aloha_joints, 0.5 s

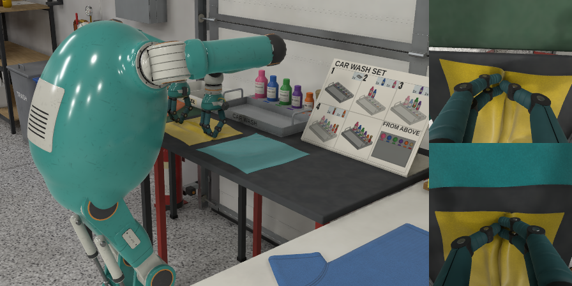R joints 106 36 -93 107 87 -71 -85, 387 0 815, -2 0 -100, -100 1 2, 0, tips 0 -8 143, 12 4 145, -12 3 145. L joints 82 71 -76 124 -100 77 73, 388 207 815, -1 -1 -100, 100 -1 -1, 0, tips 0 7 142, 12 -6 144, -12 -2 145. Torso joints 438. Base. Camera -768 -1503 1468, 57 74 -34, 79 -61 -1
[1.439, 1.239, -1.327, 2.171, -1.754, 1.342, 1.269, 0.00, 0.000, 0.007, 0.142, 0.012, -0.006, 0.144, -0.012, -0.002, 0.145, 1.850, 0.622, -1.625, 1.876, 1.518, -1.236, -1.483, 0.00, 0.000, -0.008, 0.143, 0.012, 0.004, 0.145, -0.012, 0.003, 0.145, 0.438, 0.000, 0.000, 0.000]

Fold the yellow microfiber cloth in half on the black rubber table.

[1.441, 1.240, -1.326, 2.171, -1.751, 1.344, 1.269, 0.00, 0.000, 0.002, 0.141, 0.012, -0.002, 0.143, -0.012, 0.007, 0.143, 1.852, 0.622, -1.623, 1.873, 1.522, -1.239, -1.486, 0.10, 0.000, -0.014, 0.146, 0.012, 0.014, 0.147, -0.012, 0.017, 0.148, 0.438, 0.000, 0.000, 0.000]
